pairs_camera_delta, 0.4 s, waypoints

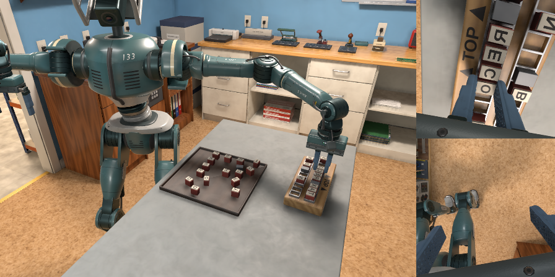R -657 -94 1003, 1 87 50, -100 -4 8, 110. L 370 94 970, 1 86 51, -88 -24 42, 23. Base. Camera 1488, -1 -87 -50

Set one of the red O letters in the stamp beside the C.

R: position x=+0 y=+0 z=+0 | L: position x=+0 y=+1 z=+0 rotation rx=+0.0 ry=-0.4 rz=-0.4 grip=+15 | base forward=-1 left=+0 turn_left=+0.0
